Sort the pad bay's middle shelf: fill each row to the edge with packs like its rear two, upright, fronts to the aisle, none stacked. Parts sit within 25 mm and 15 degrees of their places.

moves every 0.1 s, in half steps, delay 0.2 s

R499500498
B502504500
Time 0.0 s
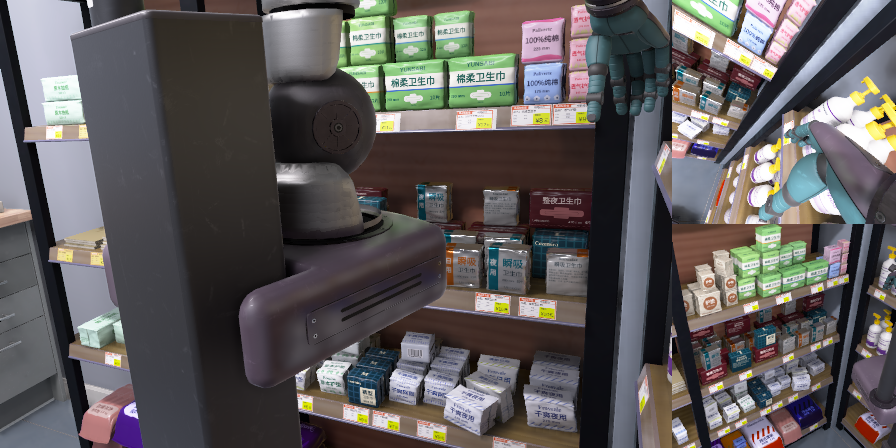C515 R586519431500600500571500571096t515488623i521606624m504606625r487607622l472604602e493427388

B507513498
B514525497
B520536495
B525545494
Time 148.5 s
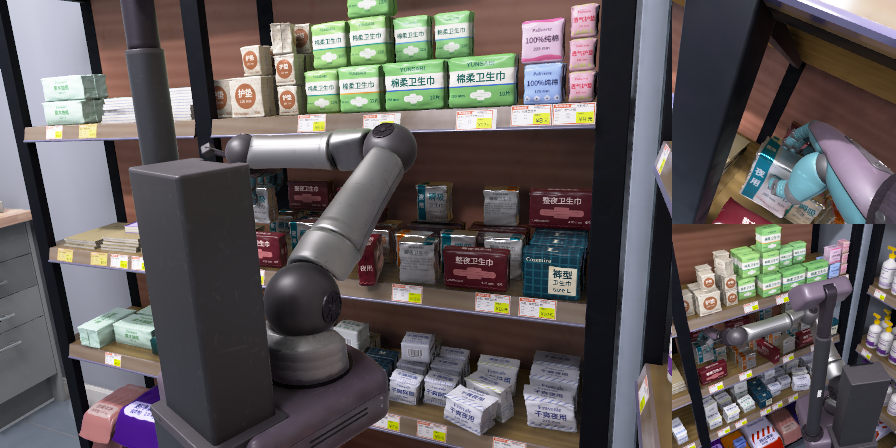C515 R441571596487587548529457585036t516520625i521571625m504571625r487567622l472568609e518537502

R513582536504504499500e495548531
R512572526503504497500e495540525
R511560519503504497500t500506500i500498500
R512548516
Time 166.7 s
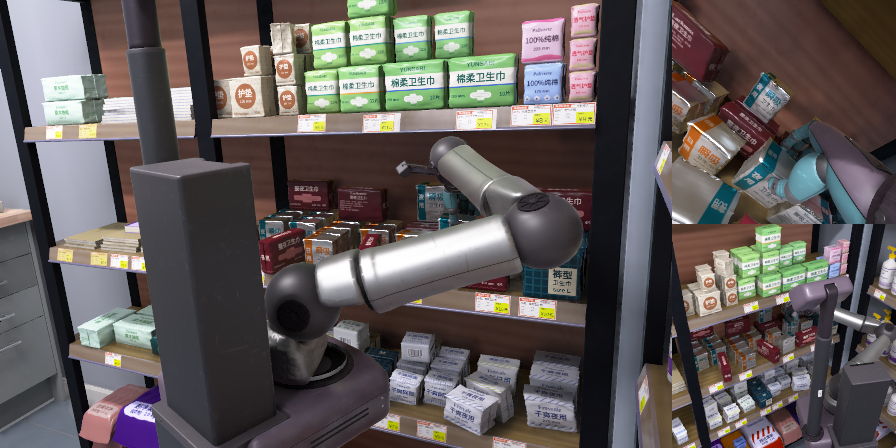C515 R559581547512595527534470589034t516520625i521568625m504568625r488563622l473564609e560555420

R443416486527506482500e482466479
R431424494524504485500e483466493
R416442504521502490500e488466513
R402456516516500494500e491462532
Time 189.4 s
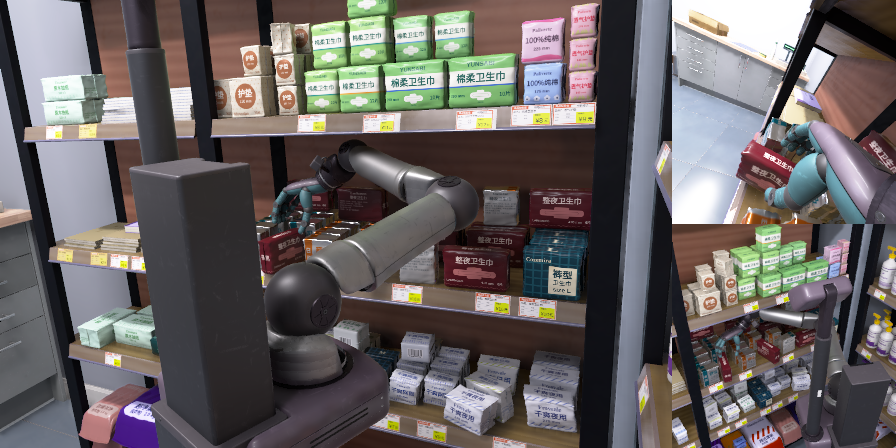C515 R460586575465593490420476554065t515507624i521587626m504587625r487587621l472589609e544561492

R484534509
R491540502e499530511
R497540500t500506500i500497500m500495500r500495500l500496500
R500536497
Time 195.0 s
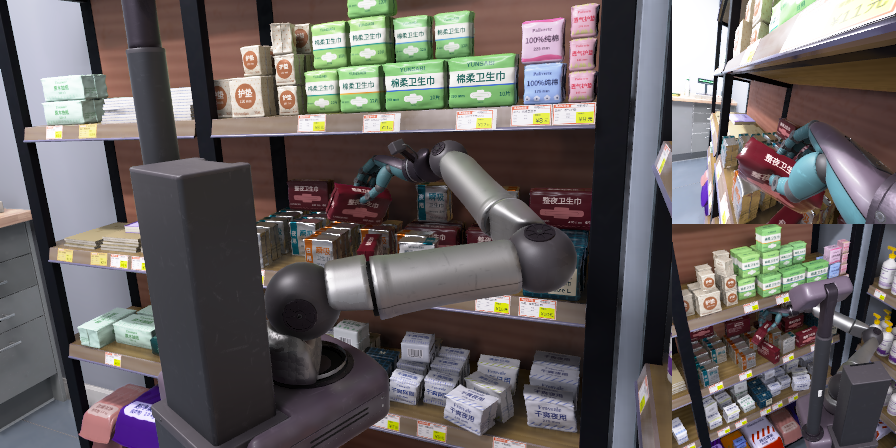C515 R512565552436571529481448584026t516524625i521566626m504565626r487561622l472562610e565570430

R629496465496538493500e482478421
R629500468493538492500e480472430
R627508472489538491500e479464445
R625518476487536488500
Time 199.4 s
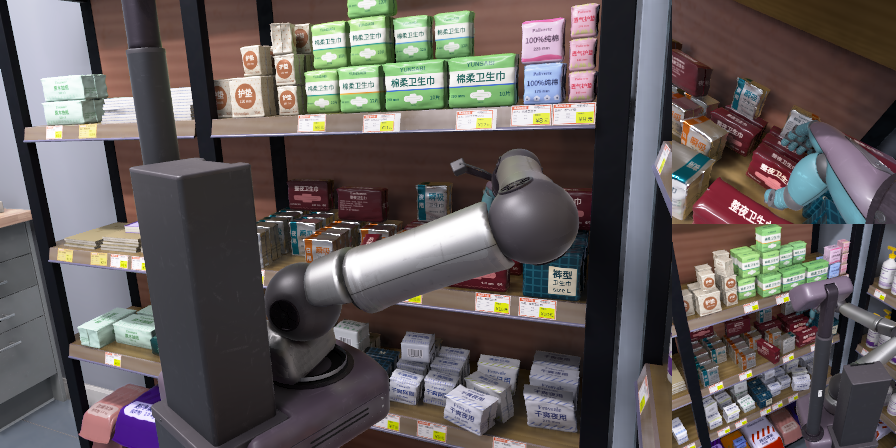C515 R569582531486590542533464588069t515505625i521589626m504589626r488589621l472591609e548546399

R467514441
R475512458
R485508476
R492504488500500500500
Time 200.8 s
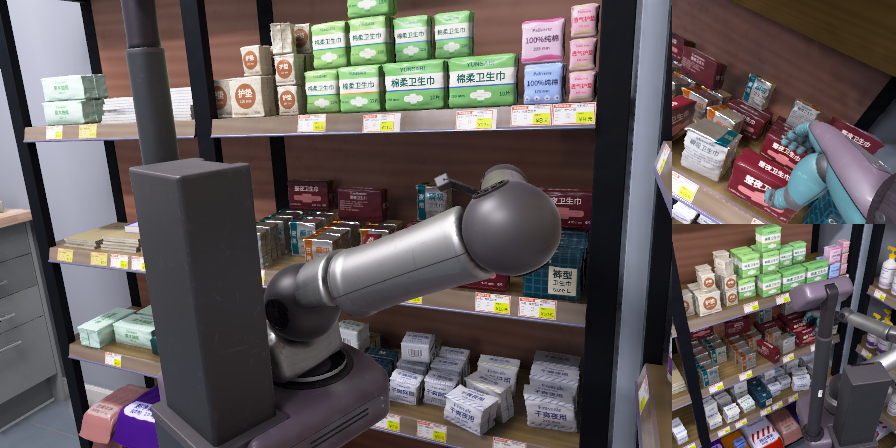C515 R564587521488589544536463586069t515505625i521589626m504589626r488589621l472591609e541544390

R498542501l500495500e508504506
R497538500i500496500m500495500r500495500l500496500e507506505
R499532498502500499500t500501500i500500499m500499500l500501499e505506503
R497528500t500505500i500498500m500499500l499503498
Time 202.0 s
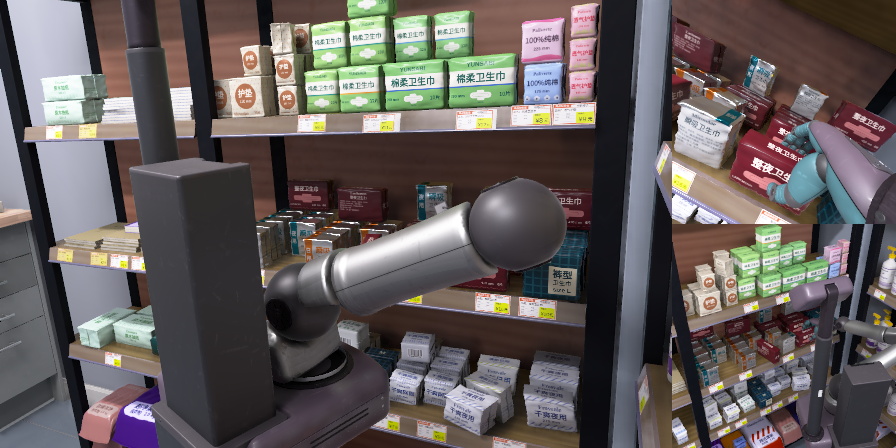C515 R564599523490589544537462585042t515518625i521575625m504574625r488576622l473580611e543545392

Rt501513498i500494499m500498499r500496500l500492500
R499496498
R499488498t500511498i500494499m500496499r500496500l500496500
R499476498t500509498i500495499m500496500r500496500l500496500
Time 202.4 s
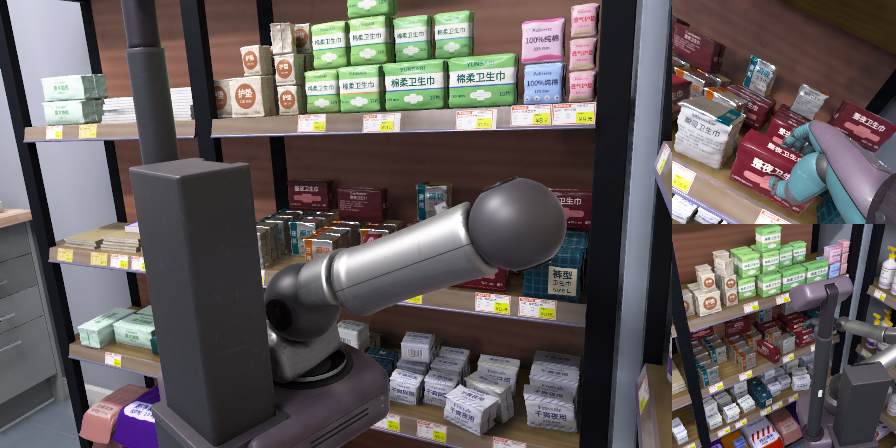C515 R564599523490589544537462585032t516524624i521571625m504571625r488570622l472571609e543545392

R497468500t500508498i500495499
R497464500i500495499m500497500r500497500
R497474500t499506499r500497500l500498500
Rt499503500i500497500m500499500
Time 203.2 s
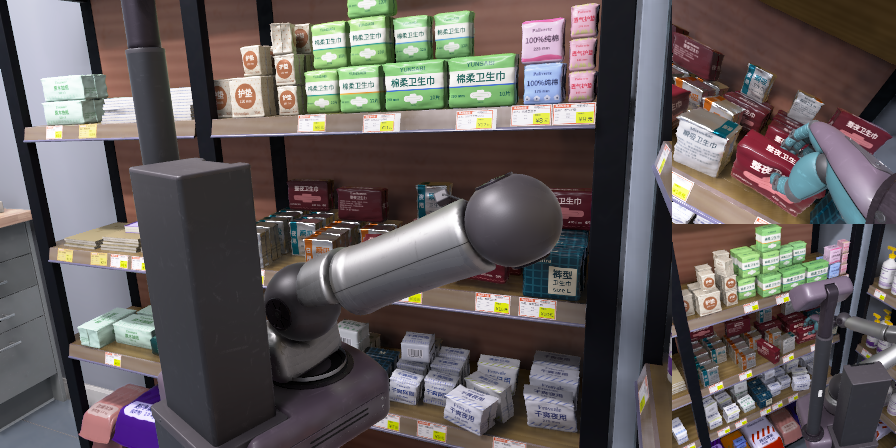C515 R564593523490589544537462585027t516526624i521568625m504568625r487565622l472566609e541543391

Rr500498500l500499500
R501498504502500499500
R506498513506498498500
R515500524510496496500
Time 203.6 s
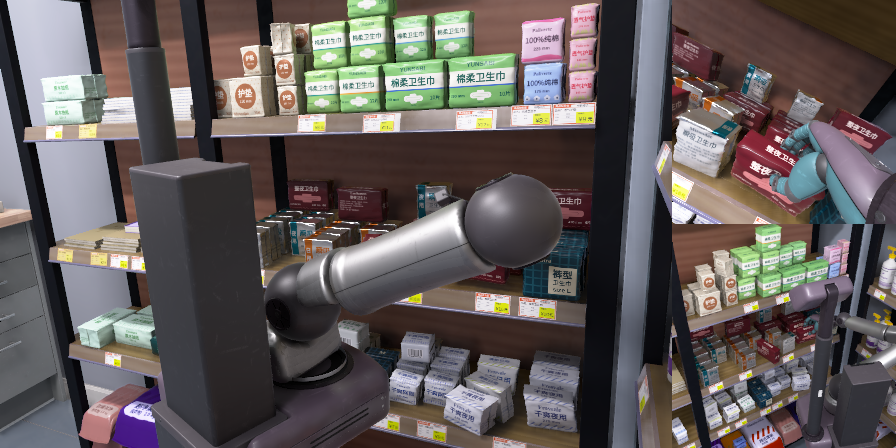C515 R564593523490589544537462585029t516524625i521568626m504568625r487564622l472565609e541543391

R523502533515494495500t499503499
R526504533512494495500
R526506527509494495500
R520512520
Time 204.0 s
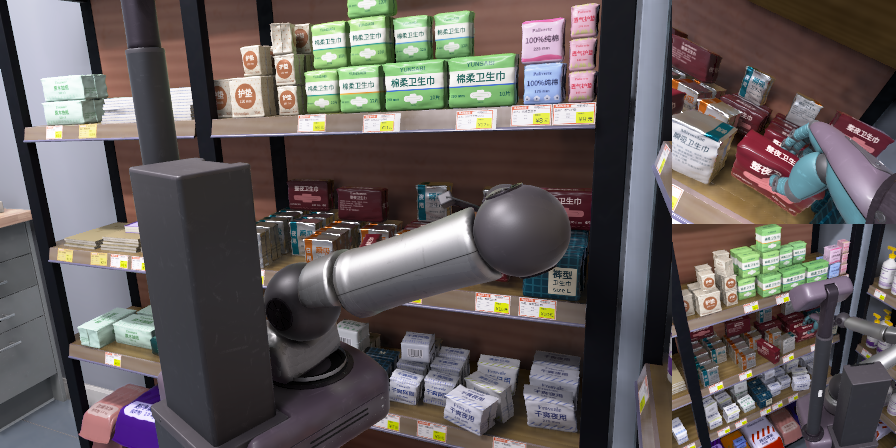C515 R567593527490587549535457583029t516524625i521568626m504568625r487563622l472565609e547550393

R513518515503498497500
R506520510
R502520509
R500512506t499500500i500502500m500502501r500502500l500503500
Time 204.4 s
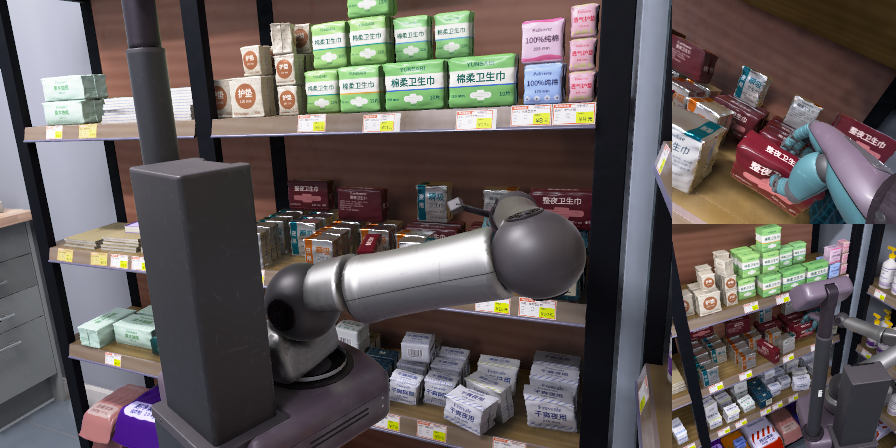C515 R571595531491585551532454583030t516523625i521568626m504567625r487563622l472565609e550555395

R500506503t499493500i500509500m500509501r500511500l500512501
Rt499488500i500514500m500515500r501514500l500518500
Rt500488500i500512500m500514500r501517499
Rr500512499l501510499
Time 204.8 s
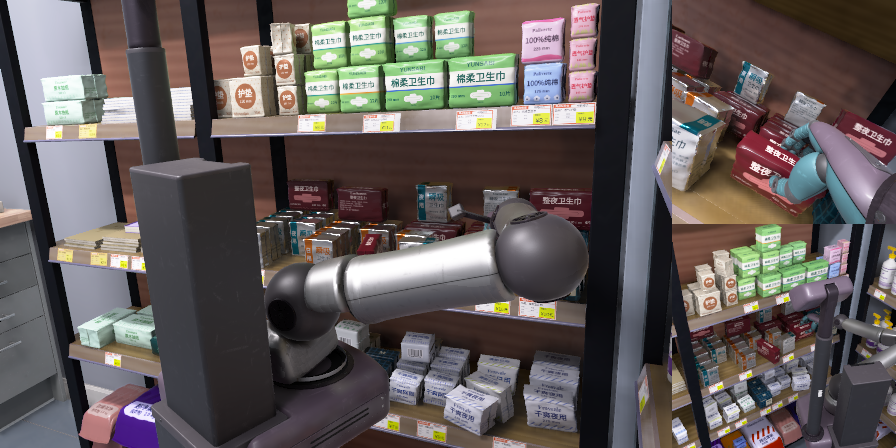C515 R572597532491585551532454583038t515520625i521573626m504573626r487570622l472572610e551556396

Ri500503500m500503500
Rt500499500
Rl500501500
hold
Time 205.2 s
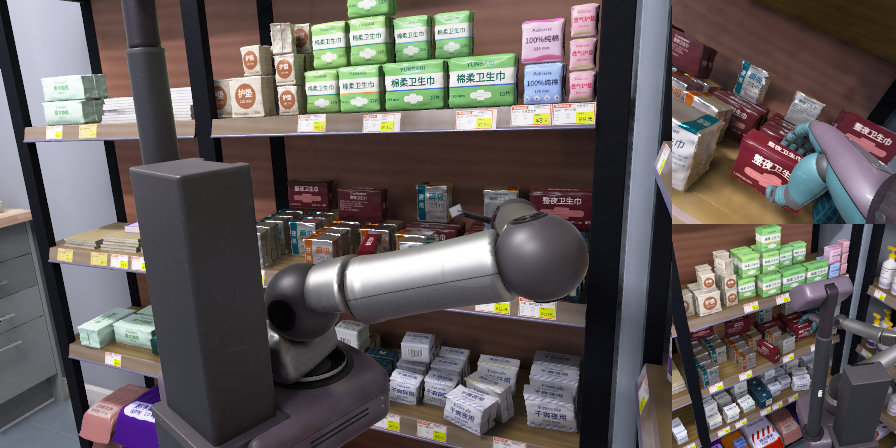C515 R572598532491585551532454583059t515510625i521583626m504584626r487584621l473586609e551556396

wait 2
R497488500
R497478500t500494500i500507500m500507500r500506500l500506499
R497468500t500493500m500508500r500507500l500507498
R496462501
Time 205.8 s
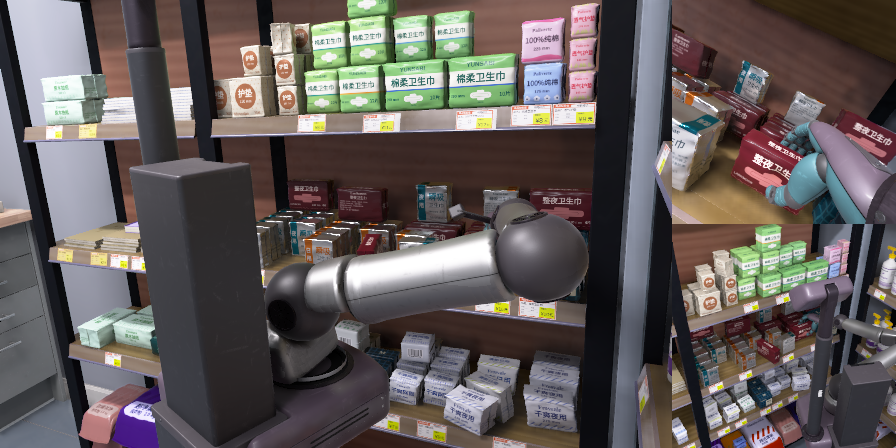C515 R572597532491585551532454583059t515510625i521584626m504584626r487585621l473586609e551555396

R485452507501500502500e495484504
R476444518504500505500i500501500l500500501e496478511
R465436533505498506500l500500501e500472521
R460432545507496508500e503466534
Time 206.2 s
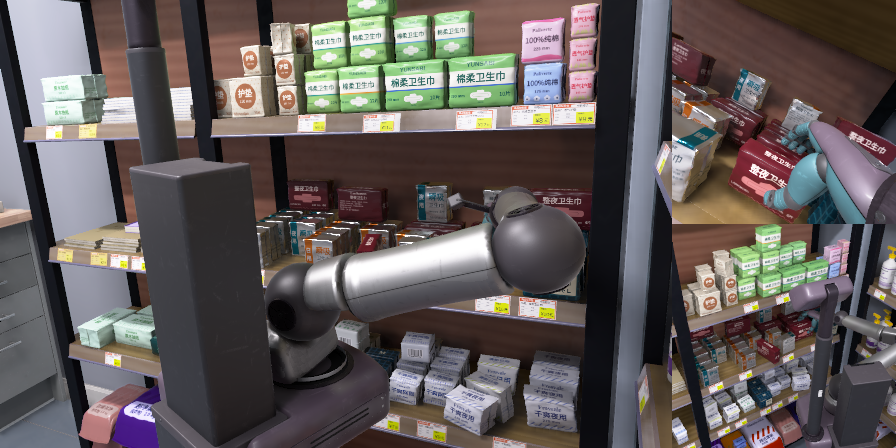C515 R571590532490585552532453582073t515503625i521590626m504591626r487591621l473593608e550552397

R460432564511494509500
R464438581513492509500l500501500
R467444597518490511500l500500501
R472448606518488511500l500501500
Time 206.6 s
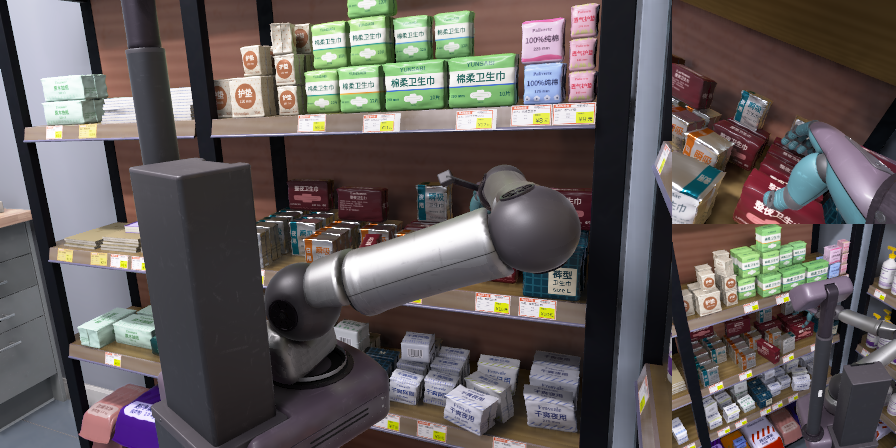C515 R565579541485582555532451581074t515503625i521591626m504591626r487591621l473593608e552548404

R475452612519486513500
R476456613517486514500l500501500
R473466613510490515500
R468476610503494516500e513500610
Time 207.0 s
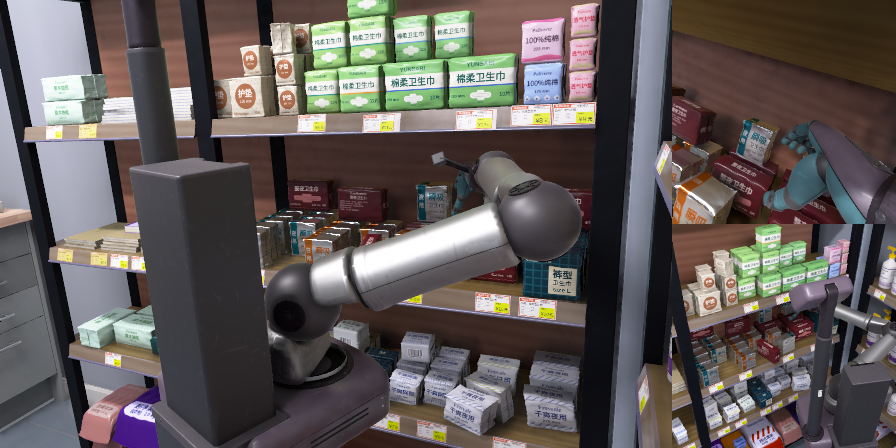C515 R560570559475575562530445578074t515503625i521591626m504591626r487591621l473593608e559553420

R465488594493502514500e490456599
R466496577487510509500e473428582
R472498553484512506500e463420561
R478500535487512503500e466432543
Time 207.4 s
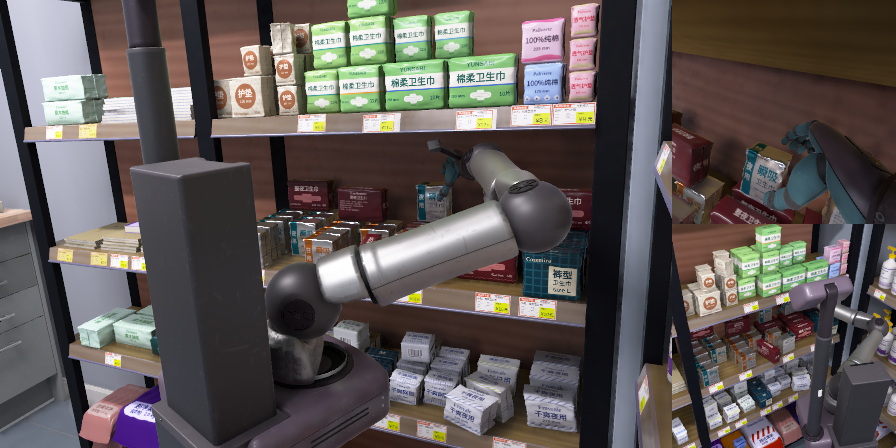C515 R555567578467572561532448579074t515503625i521591626m504591626r487591621l473593608e560549437

R489500518e477458525
hold
hold
hold
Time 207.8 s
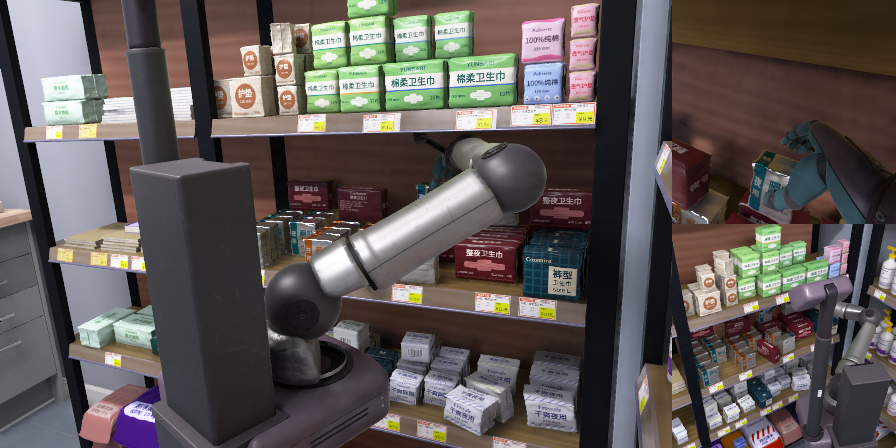C515 R552567584469575558538454580074t515503625i521591626m504591626r487591621l473593608e555540443

hold
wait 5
R503500503496502501500
R507500508493502504500
R506508510490502506500
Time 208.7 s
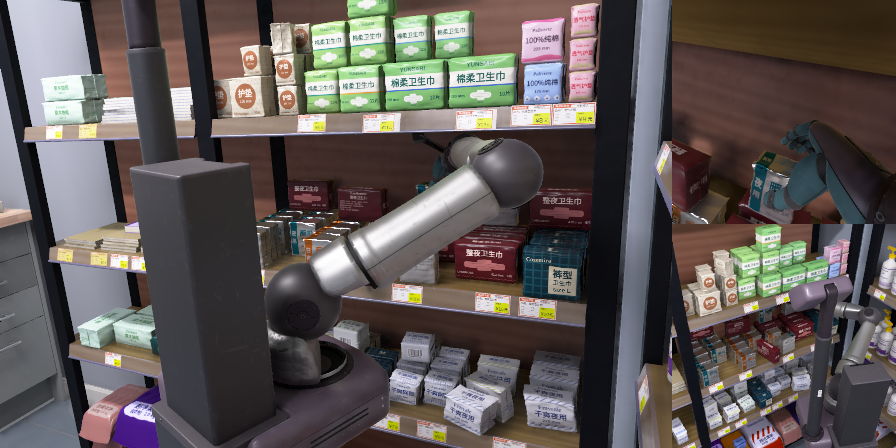C515 R552567584469575558539454580074t515503625i521591626m504591626r487591621l473593608e555540443

R507516508490502506500t500503500i500497500m500495500r500495500l500495501
R503526503491502505500
R502528499493502504500i500496500m500495500l500496501
R499528498t500503500i500496500m500497500
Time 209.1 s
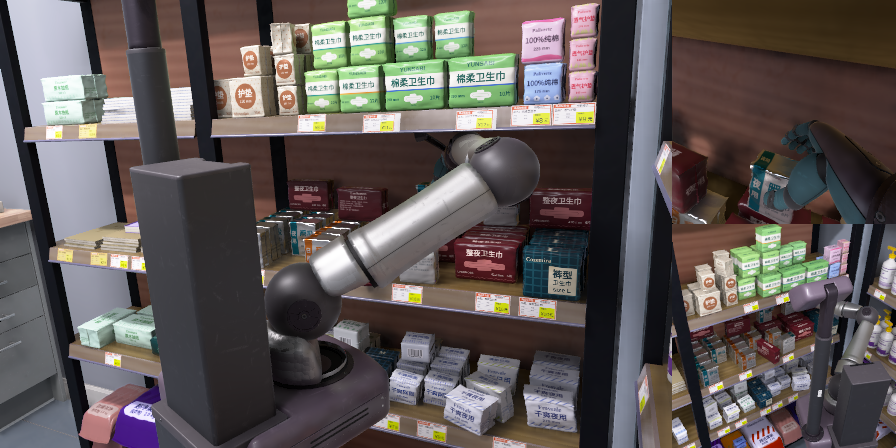C515 R553569585467578554541460582071t515504625i521590626m504589626r487589621l473590609e555540446

R499526498t500503500
R499518498t500499500i500501500
Rt500504500i500499500m500498500
Rt500502500m500500499
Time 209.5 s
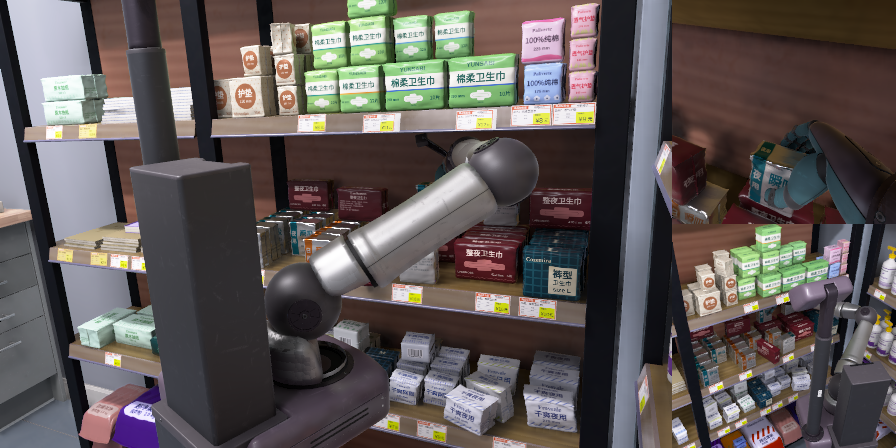C515 R553574585467579552542463583063t515507625i521585626m504585626r487586621l473588609e555540447

Rt500503500m500499500r500494500l500494500
Rt500503500i500497500m500495500r500495500l500495500
Rt500510500i500489500m500488501r500488500l500488500
Rt500510500i500489500m500488500r500490500l500495500
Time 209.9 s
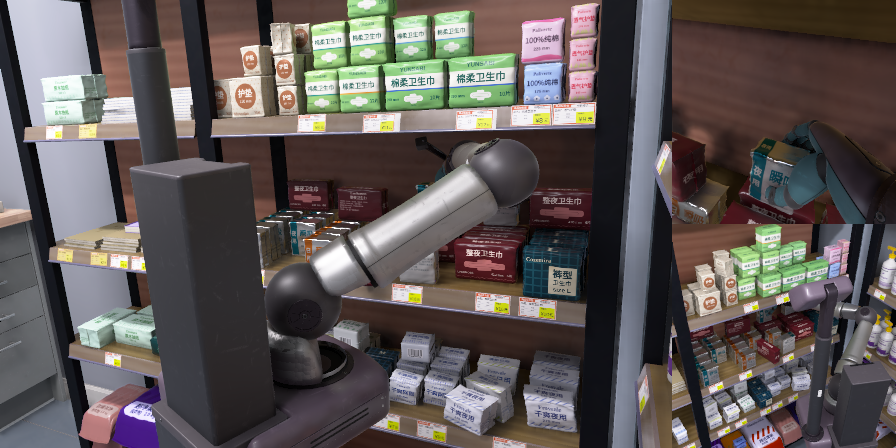C515 R553575585467579552542463583061t515509625i521585626m504584625r487584621l473584609e555540447

Rt500510500i500494500m500495500r500495500l500495500
Rt500504499i500495499m500497499r500497500l500497500
Rt500504499
Rt500501499i500498499r500495500l500494500
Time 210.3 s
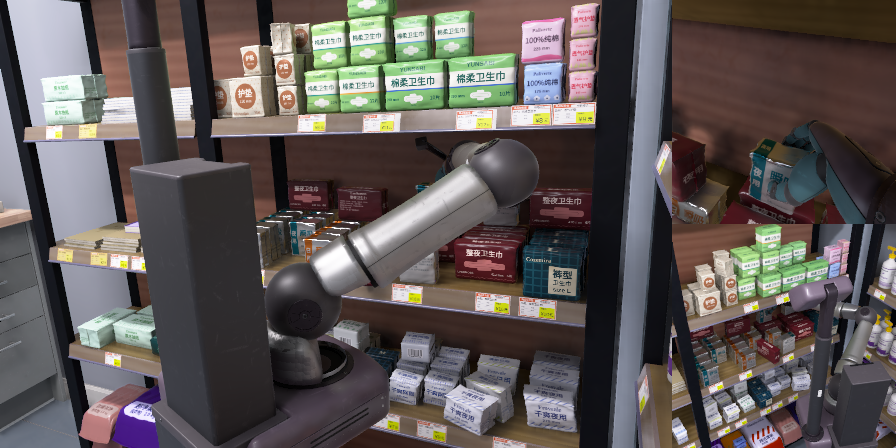C515 R553575585467579552542463583043t515517625i521576626m504574626r487574621l473577609e555540447

Rt501506499i500497500r500495500
Rt501511499i500495500m500497500
R499496498t501513498i500494499m500497499
R499490498t501512498i500494499m500496499r500498500l500499500
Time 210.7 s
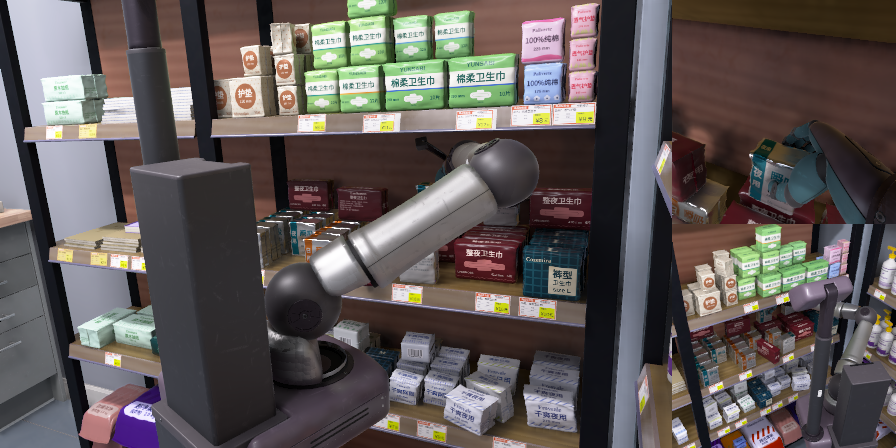C515 R553575585467579552542463583041t515517624i521574625m504573625r487570621l473571609e555540447

R499482498t501511498i500494499m500496499r500497500l500497500
R499476498
R499476498m500497500r500497500
R499482498t500507499
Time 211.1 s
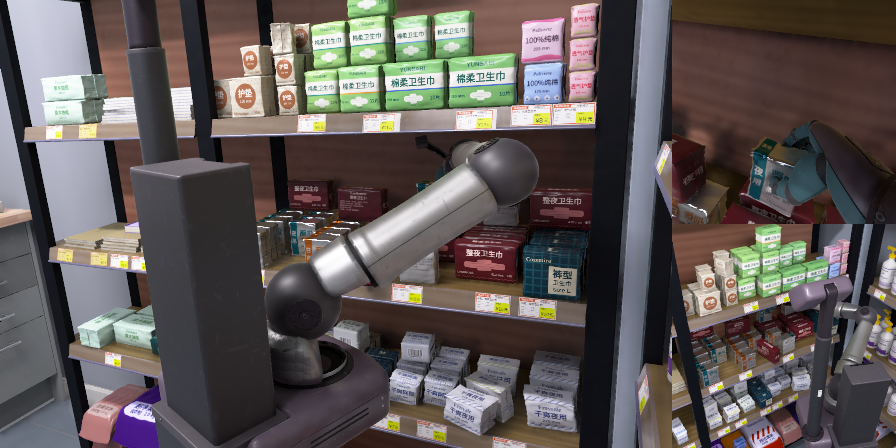C515 R553573585467579552542463583032t516523624i521570625m504570625r487568622l473569609e554540447

Rt500505500i500498500r500497500l500499500
Rt500503500
Rl500498500
Rt500504499r500498500
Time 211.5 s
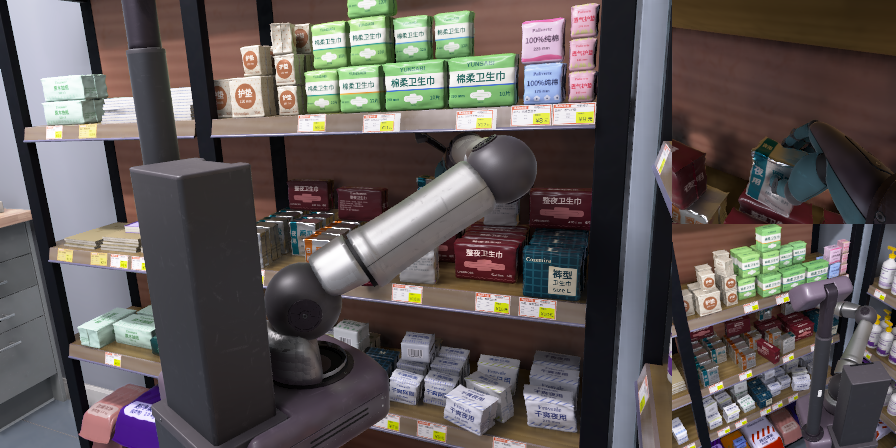C515 R553571586467579552542463583033t515522624i521570625m504569625r487566622l473567609e554539447

Rt500503499i500498500
R497496497504498499500i500499500m500499500
R495492497513496500500
R490490495524492500500t500504500
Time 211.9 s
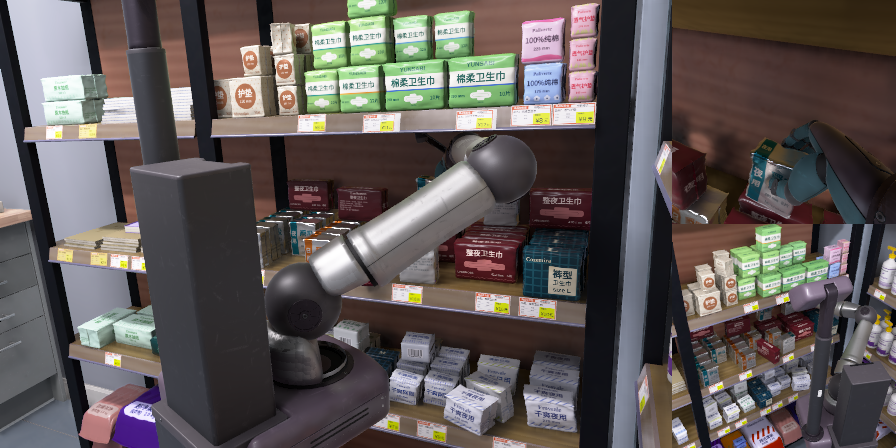C515 R553571586467579552542463583035t515519624i521570625m504569625r487565622l473566609e554539447

R488488495534488500500
R485488495540486500500
R483488493543482500500
R482488492544478502500
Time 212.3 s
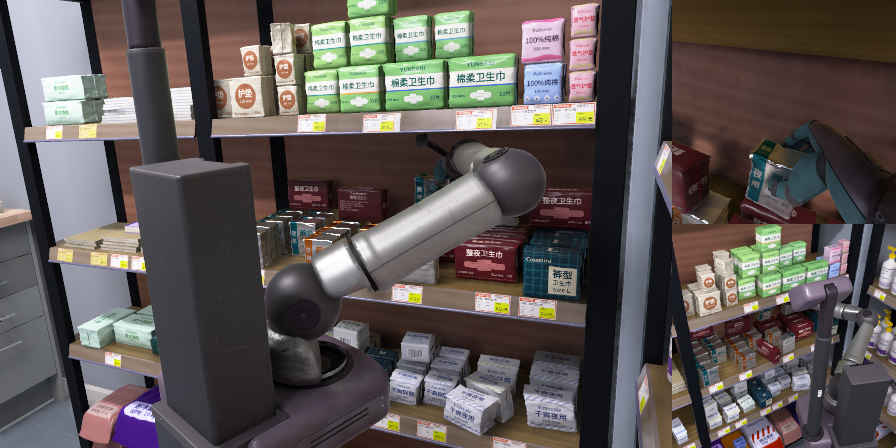C515 R552569586464571561537451579036t515518625i521570625m504569625r487565622l473566609e560550443

R484488487541476502500
R484490485539472503500
R484492482535468501500
R486496475530464504500
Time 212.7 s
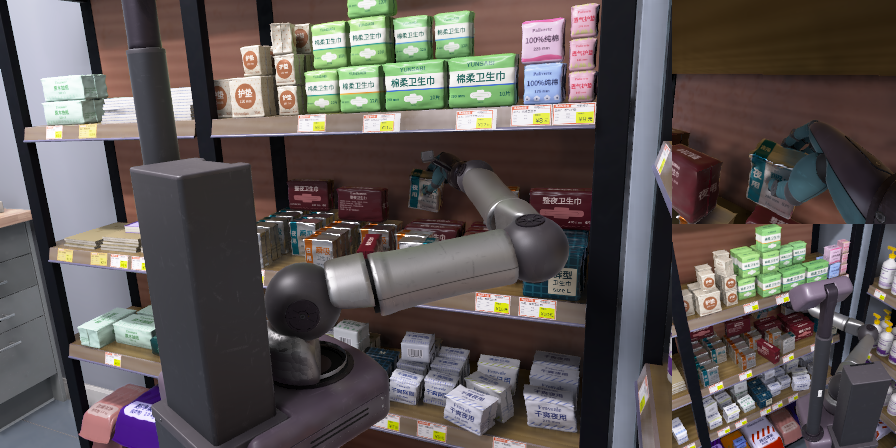C515 R548567585456555571528433569036t515518625i521570625m504569625r487565622l473566609e566581444

R484500469524458503500
R483502459513456502500
R479504452501454502500e485538532
R471506445490456498500
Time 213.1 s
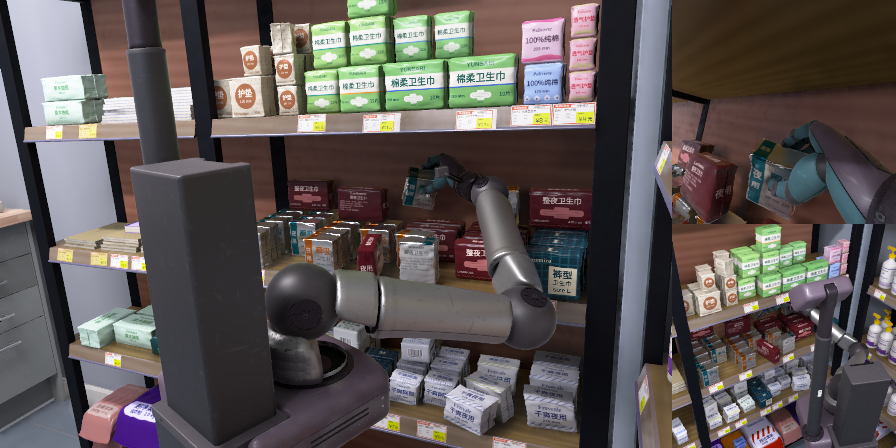C515 R545566581440543568515423562036t515518625i521570625m504569625r487565622l473566609e562604451

R462508440481458493500
R446508438473468484500
R428506435469478476500
R408502439468492469500e521422448
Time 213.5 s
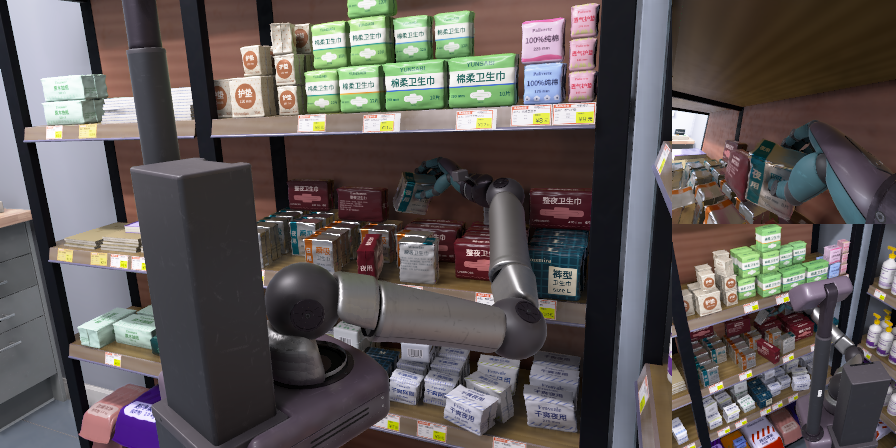C515 R540567571426547548498426568036t515518625i521570625m504569625r487565622l473566609e563602452

R393500447471504467500
R382498459474516464500
R378498468480524465500
R375496478483528465500e489328454
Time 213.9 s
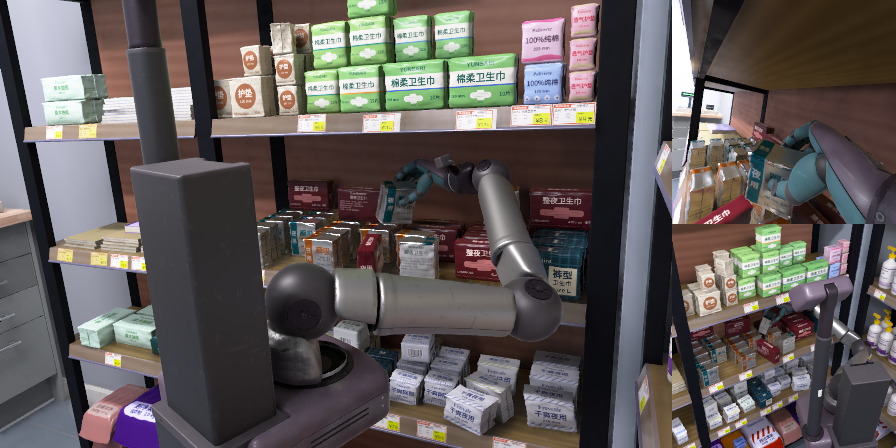C515 R524569562434567535484442580036t515518625i521570625m504569625r487565622l473566609e566587442

R380496487485528468500e468308469
R387498497486526472500e446296486
R396498505489524478500
R401498514489522481500
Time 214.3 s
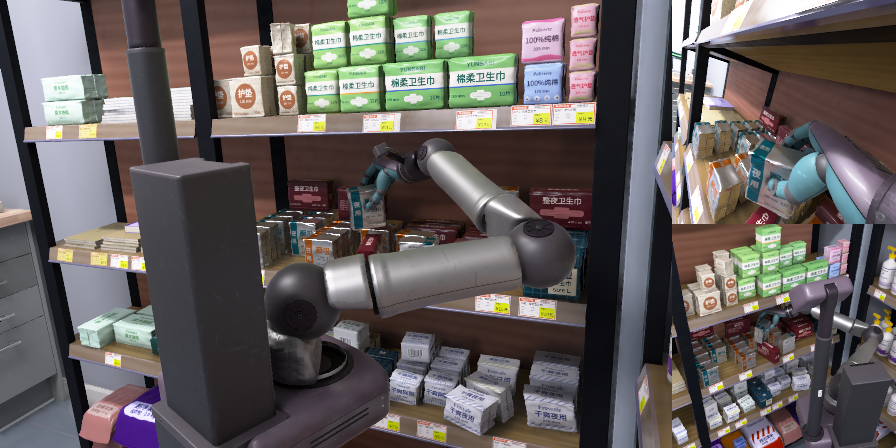C515 R505569559455582536486454588036t515519625i521570625m504569625r487565622l473566609e562555436

R404496520490522482500
R401496530488522484500
R398498538488522484500
R397500546488522486500e331374564
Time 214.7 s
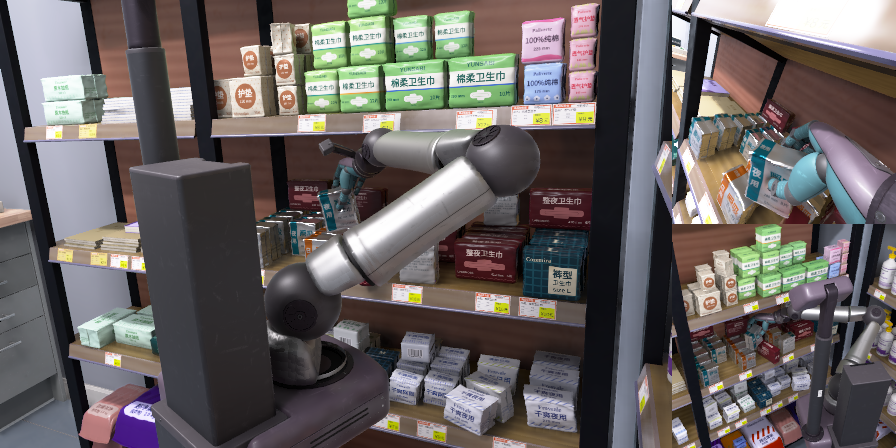C515 R489569562469589535493462592036t515519625i521570625m504569625r487565622l473566609e543523440

R404502551491522489500e343408567
R415502552495520494500
R426506548497518500500
R437512546501518504500
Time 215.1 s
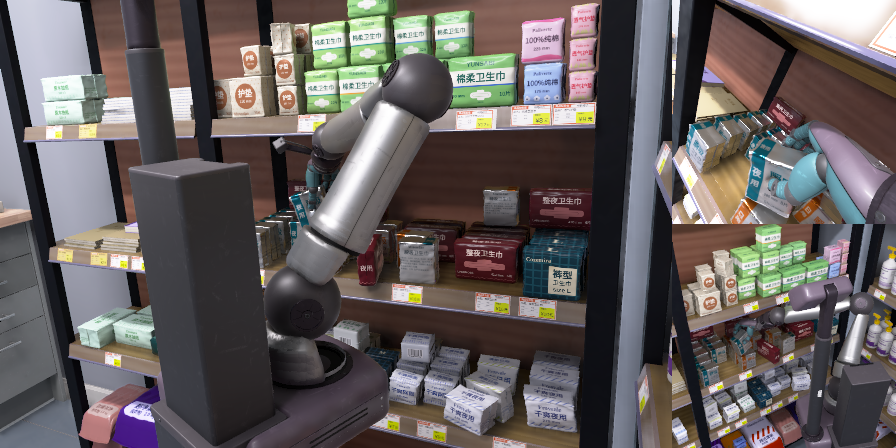C515 R473570570480593531502469595036t515519625i521570625m504569625r487565622l473566609e517505452

R444524543505520509500e422484554
R458532537509520513500e433490548
R473538526513518515500
R486542515514516517500
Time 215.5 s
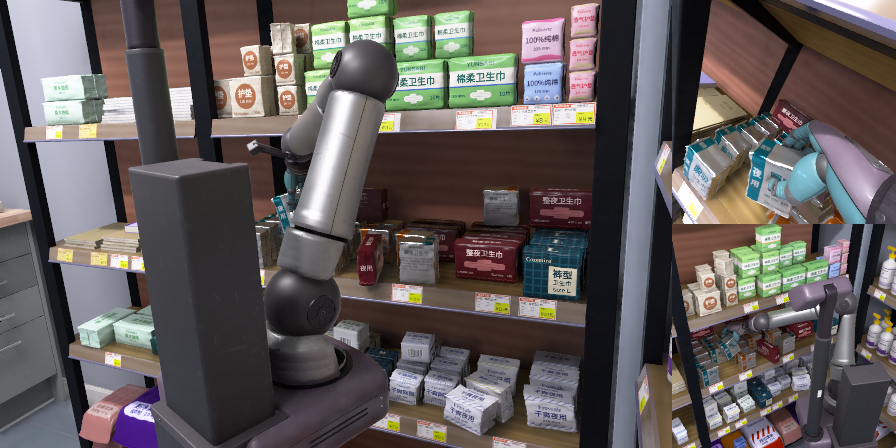C515 R462573579481592533514469594036t515519625i521570625m504569625r487565622l473566609e503501461

R497546505516514518500
R504552502519512518500
R510558499525512520500
R513558497528510520500
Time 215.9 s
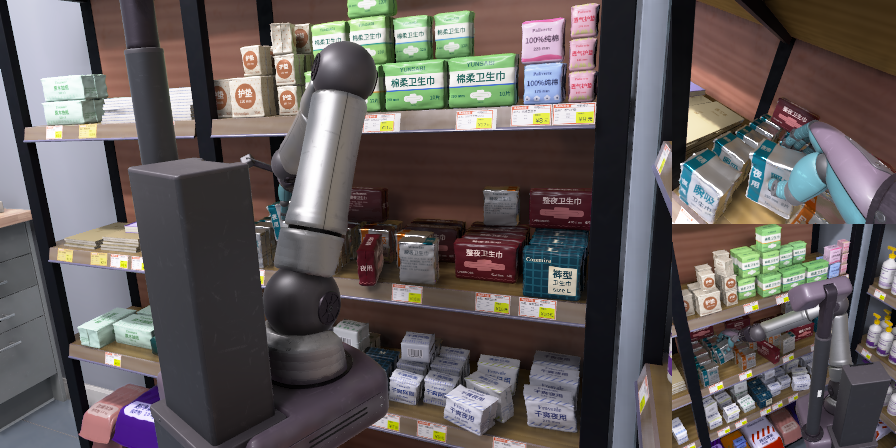C515 R460581582477588542525463590036t515519625i521570625m504569625r487565622l473566609e503503467

R513550497527508519500e606584562
R511540498520506514500e590582552
R510532502e568570542
R507528505507502505500e550556533
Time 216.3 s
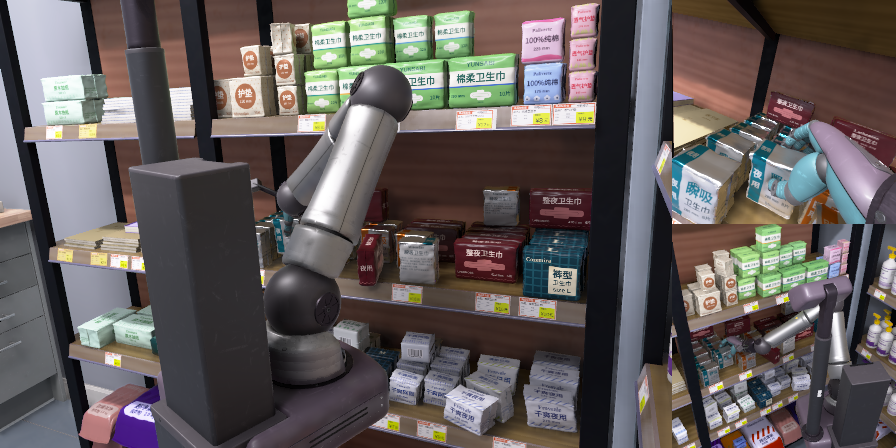C515 R462591583471578556535454582036t515519625i521570625m504569625r487565622l473566609e520516477

R505522506e535544525
R504516505t500503499i500501500m500501500r500501500l499502500e526532517
R504508502500500500500t500497500i500507501m500507501r500509500l499509501e513518509
Rt500491500i500513500m500514500r500518500l499519501
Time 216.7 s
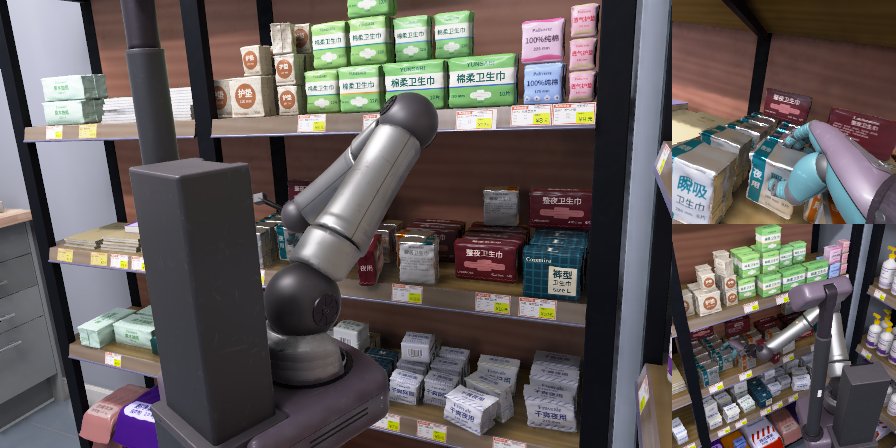C515 R463595584470575559537452580036t515519625i521570625m504569625r487565622l473566609e527524482

R500500497t500490500i500513500m500514500r501515500l499520500
Ri500509499m500510499r501512499l501515498
Rr500506499l501508497
Rl500503499
